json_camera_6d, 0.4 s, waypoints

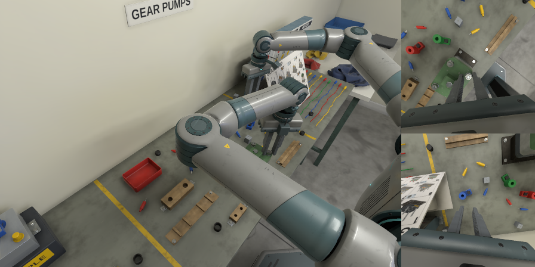R 234 -174 1074, -4 72 69, -84 35 -41, 27. L 255 65 846, -4 72 69, 100 -1 7, 27. Base. Camera 777, 4 -72 -69
{"right": {"position": [0.234, -0.174, 1.074], "rotation": [0.537, 0.600, -0.594, -0.843, 0.346, -0.413], "gripper": 0.027}, "left": {"position": [0.255, 0.065, 0.846], "rotation": [-0.060, -0.693, 0.719, 0.997, -0.011, 0.073], "gripper": 0.027}, "base": [0.000, 0.000, 0.000]}

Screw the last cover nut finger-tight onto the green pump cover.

{"right": {"position": [0.234, -0.175, 1.074], "rotation": [0.536, 0.600, -0.594, -0.843, 0.345, -0.413], "gripper": 0.027}, "left": {"position": [0.255, 0.064, 0.846], "rotation": [-0.879, -0.354, 0.318, 0.474, -0.590, 0.653], "gripper": 0.027}, "base": [0.000, 0.000, 0.000]}
